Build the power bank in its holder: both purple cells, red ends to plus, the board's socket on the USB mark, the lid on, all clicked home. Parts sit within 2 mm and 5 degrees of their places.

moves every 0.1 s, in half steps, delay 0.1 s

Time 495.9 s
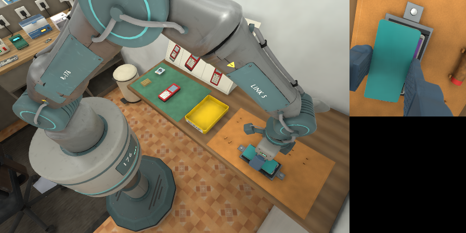C554 R561647310507599507569490571044e485522316

R511500505
R515504507
R512506506
R506508505
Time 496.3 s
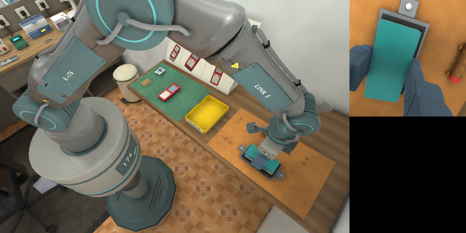C554 R564648311507600507570490571044e486524317

R504508502
R500508500
R497508500
R497508500
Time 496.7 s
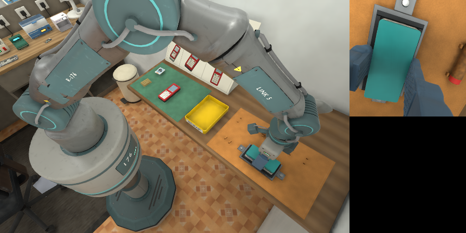C554 R565651311507600507570490571044e488525317

R497508500
R497506500
R497508500
R497510500
R497512500
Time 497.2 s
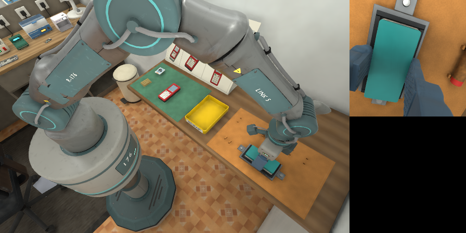C554 R565651311507600507570490571044e488526317

hold
hold
hold
R497506500500500500514
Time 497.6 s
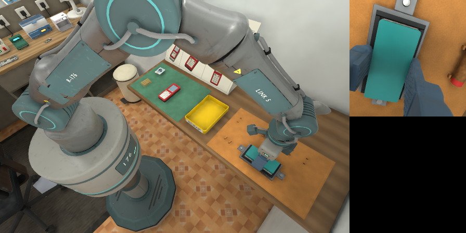C554 R565652311507600507570490571044e488526317

R497500500
R497498500
R496490501
R496492501
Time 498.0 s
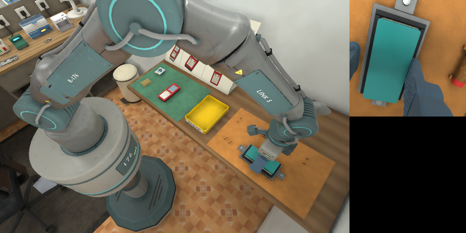C554 R565652311507600507570490571058e488526317

hold
hold
R501482502
R502462503
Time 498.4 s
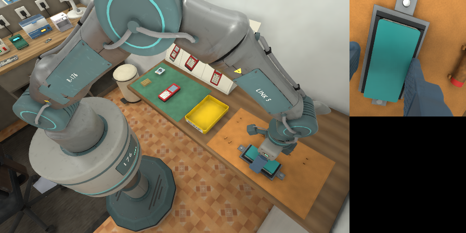C554 R565651311507600507570490571058e488525317

R502434503
R498416501
R498402501
R497402500
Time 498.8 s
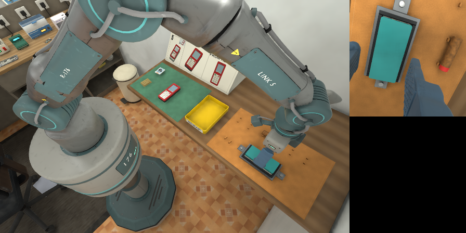C554 R565636312507600507570490571058e482518318

R498420501
R497446500
R500472500
hold
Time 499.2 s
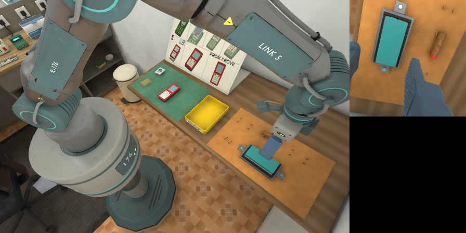C554 R565624312507600506570490571058e478513319

R497498500
hold
hold
hold
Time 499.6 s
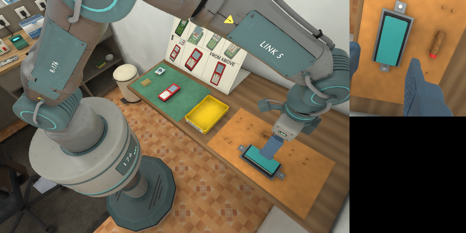C554 R565624312507600507570490571058e478513319

hold
hold
hold
hold
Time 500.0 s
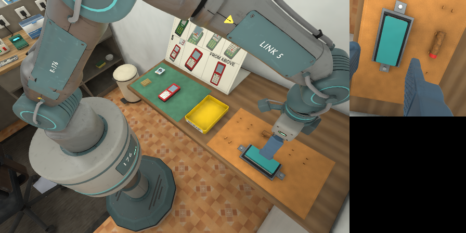C554 R565624312507600507570490571058e478513319

hold
hold
hold
hold
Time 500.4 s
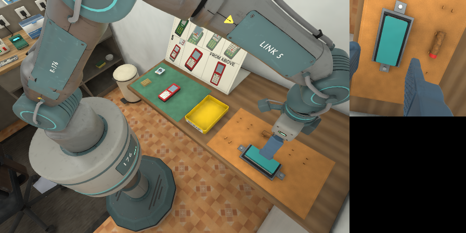C554 R565624312507600507570490571058e478513319

done
